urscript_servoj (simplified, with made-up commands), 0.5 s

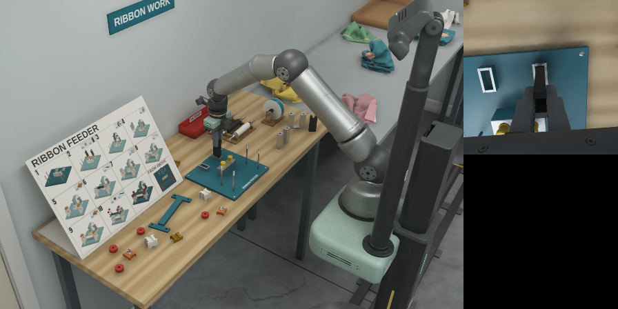R joints -8 44 -13 86 12 51 -10, 634 -11 91, 1 0 -100, 1 -100 0, 12. Torso joints 558. Base. Camera -328 1265 1174, 47 -67 -58, -81 -58 1
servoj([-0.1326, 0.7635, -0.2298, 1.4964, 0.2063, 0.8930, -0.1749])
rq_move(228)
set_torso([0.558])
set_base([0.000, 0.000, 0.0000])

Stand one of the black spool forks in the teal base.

servoj([-0.1293, 0.7892, -0.2235, 1.4983, 0.2106, 0.8683, -0.1766])
rq_move(238)
